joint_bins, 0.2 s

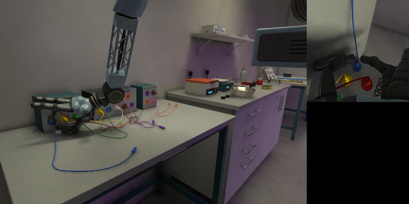R joints -28 74 -13 88 -43 -54 10, 842 413 49, 49 72 -48, 5 53 85, 12, tips 0 -19 158, 30 125 156, 0 17 160, -30 123 159. Torso joints 709. Camera 68 702 330, 62 -74 -24, -76 -65 2

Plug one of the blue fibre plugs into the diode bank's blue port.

128 128 128 128 128 128 128 9 128 132 128 128 128 128 128 124 128 128 128 128 128
